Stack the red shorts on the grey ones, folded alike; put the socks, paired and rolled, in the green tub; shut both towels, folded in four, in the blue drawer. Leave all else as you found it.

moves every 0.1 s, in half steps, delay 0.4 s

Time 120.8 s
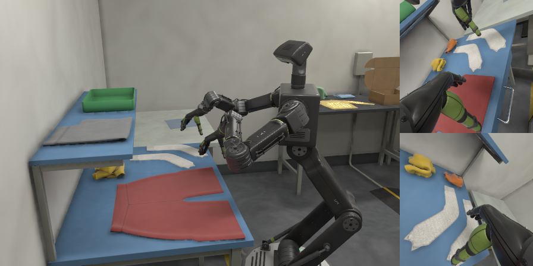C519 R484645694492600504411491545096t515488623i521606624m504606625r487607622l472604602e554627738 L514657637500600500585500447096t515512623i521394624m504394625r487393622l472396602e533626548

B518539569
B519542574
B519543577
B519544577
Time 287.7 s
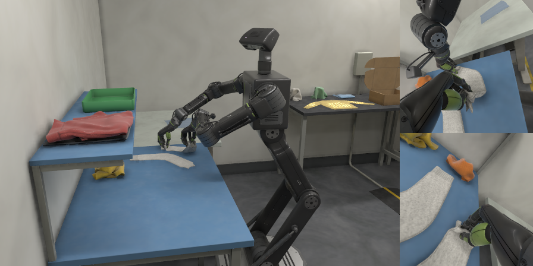C519 R442683739498600500400498506002t515536626i522553626m504553626r487548622l472552609e524607783 L484672715498600501567502425000t515441616i526444624m502441625r488446622l473445609e507626619

hold
hold
hold
hold
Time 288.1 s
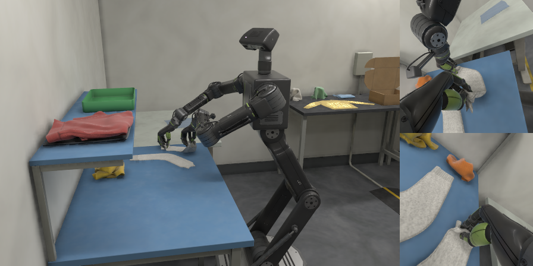C519 R442683739498600500400498506001t515537625i522552626m504553626r487547622l472549609e524607783 L484672715498600501567502425000t515441616i526444624m502441625r488446622l473445609e507626619

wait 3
R496482492500498500500 L502496497
R491468486500496500500 L501494496
R486462482500496500500
R486464482500496500500e485484494 L499496494
R484468481499494502500 L500496493
R482476480500494500500 L499496492
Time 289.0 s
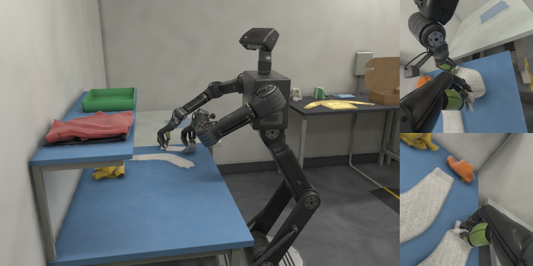C519 R441682739499600500400499505001t515537625i523552626m504553626r487547622l472549609e524607783 L484672715498600501567502425000t515441616i526444624m502441625r488446622l473445609e507626619

R481480479500496500500 L497496490
R480482476500494500500 L497496488
R479486475502494501500 L495496486
R475486472502494501500 L492496484
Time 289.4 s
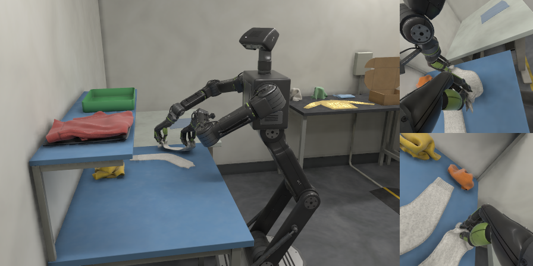C519 R437675735498600500400498501001t515537625i523552626m504553626r487547622l472549609e521604782 L483672714498600501567502425000t515441616i526444624m502441625r488446622l473445609e507625618

R474486471500494500500 L491496481
R475488470500494500500 L491496479
R476490468499494502500 L488496476
R478492469499494502500 L488496476
